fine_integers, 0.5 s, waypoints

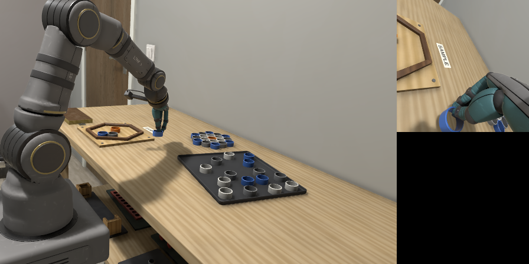R 479 228 62, 3 3 -100, 82 57 4, 0, tips 12 35 105, 17 43 106, 4 44 105. Base. Camera -71 -665 374, 60 75 -28, 79 -60 10
47858,22772,6158,14440,27789,586,0,1191,3482,10452,1741,4262,10563,403,4373,10515,0,0,0

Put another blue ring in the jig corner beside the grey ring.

41579,33326,5069,12469,28666,953,0,1390,4558,10067,1676,3572,10337,414,3998,10337,-3,11,1
